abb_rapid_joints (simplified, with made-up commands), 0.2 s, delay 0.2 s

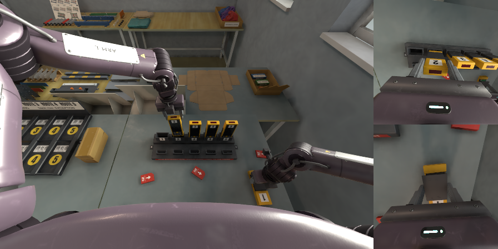R joints 84 81 -126 126 -55 -31 -55, 280 -340 895, 6 -11 -99, 4 -99 11, 57. L joints 115 16 -127 92 -53 21 -13, 524 57 1066, 5 -9 -99, 0 -100 9, 58. Torso joints 853. Base. Head 0 54. Camera 129 -1 1554, 58 0 -81, 0 -100 0
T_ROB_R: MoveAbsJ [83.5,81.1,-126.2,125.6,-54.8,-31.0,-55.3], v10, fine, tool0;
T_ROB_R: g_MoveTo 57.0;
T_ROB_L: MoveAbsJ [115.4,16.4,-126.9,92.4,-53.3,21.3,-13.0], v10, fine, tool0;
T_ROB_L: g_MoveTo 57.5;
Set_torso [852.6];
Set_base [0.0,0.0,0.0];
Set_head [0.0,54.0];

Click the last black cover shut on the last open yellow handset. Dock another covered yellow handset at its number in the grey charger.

T_ROB_R: MoveAbsJ [82.2,80.9,-126.7,124.2,-52.4,-31.1,-57.1], v30, fine, tool0;
T_ROB_R: g_MoveTo 47.3;
T_ROB_L: MoveAbsJ [114.3,13.6,-127.6,90.8,-54.5,20.8,-12.6], v60, fine, tool0;
T_ROB_L: g_MoveTo 48.2;
Set_base [0.0,0.1,0.0];
